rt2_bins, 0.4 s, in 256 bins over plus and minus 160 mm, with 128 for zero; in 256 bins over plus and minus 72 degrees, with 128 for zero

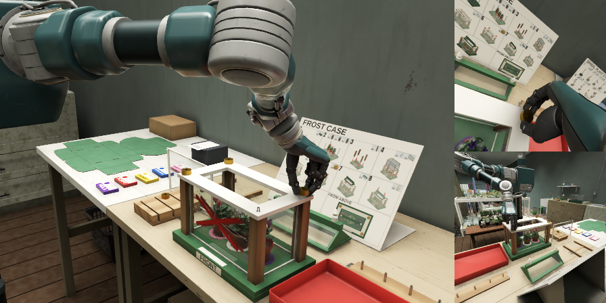R 536 -305 212, 0 -1 -100, 97 -23 0, 18, tips 15 30 124, 24 62 126, 6 63 125, -10 43 56, -22 42 51. Base. Camera -129 -849 565, 60 74 -30, 78 -63 1

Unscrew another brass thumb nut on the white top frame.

0 128 128 128 128 128 160 243 128 120 130 129 134 130 128 130 129 128 128 128 128 128 128 128 128 128
